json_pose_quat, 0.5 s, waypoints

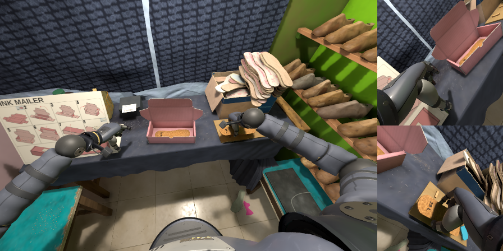R 526 -310 817, 0 -13 -99, 100 -3 0, 33, tips 15 13 124, 15 77 125, 7 45 63, -10 42 56, -22 41 51. L 540 211 847, 23 -14 -96, -84 46 -27, 61, tips 15 5 124, 15 -99 126, 6 -44 75, -10 -40 66, -21 -39 59. Base. Head -10 50. Camera 126 -13 1378, 63 -11 -77, -17 -98 0
{"right": {"position": [0.526, -0.310, 0.817], "rotation": [0.047, 0.715, 0.696, -0.046], "gripper": 0.033, "thumb": [0.015, 0.013, 0.124], "index": [0.015, 0.077, 0.125], "middle": [0.007, 0.045, 0.063], "ring": [-0.010, 0.042, 0.056], "little": [-0.022, 0.041, 0.051]}, "left": {"position": [0.540, 0.211, 0.847], "rotation": [0.067, -0.503, 0.853, -0.120], "gripper": 0.061, "thumb": [0.015, 0.005, 0.124], "index": [0.015, -0.099, 0.126], "middle": [0.006, -0.044, 0.075], "ring": [-0.010, -0.040, 0.066], "little": [-0.021, -0.039, 0.059]}, "base": [0.000, 0.000, 0.000], "head": [-0.176, 0.872]}

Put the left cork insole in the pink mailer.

{"right": {"position": [0.543, -0.124, 0.853], "rotation": [0.009, 0.751, 0.660, -0.012], "gripper": 0.017, "thumb": [0.016, 0.022, 0.123], "index": [0.016, 0.068, 0.124], "ring": [-0.011, 0.042, 0.056], "little": [-0.021, 0.041, 0.051]}, "left": {"little": [-0.021, -0.039, 0.060]}}
